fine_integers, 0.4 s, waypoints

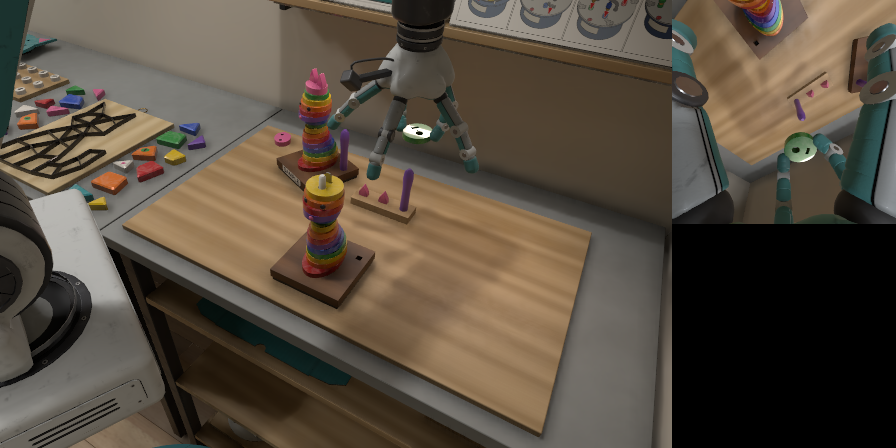R 608 45 209, 8 3 -100, 90 43 8, 126, tips 0 -119 127, 111 -36 130, 29 37 148, -28 38 148, -109 -36 131. Base. Camera 157 -409 570, 44 62 -65, 83 -56 3
60822,4549,20858,16466,26169,1010,12577,0,-11881,12688,11140,-3626,12952,2899,3680,14846,-2818,3762,14848,-10873,-3580,13108,0,0,0

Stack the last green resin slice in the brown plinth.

51654,4929,26314,22043,21481,871,11030,0,-11825,12719,11123,-3655,12939,1892,3561,14731,-1790,3584,14718,-11120,-3665,12872,-2,-2,1
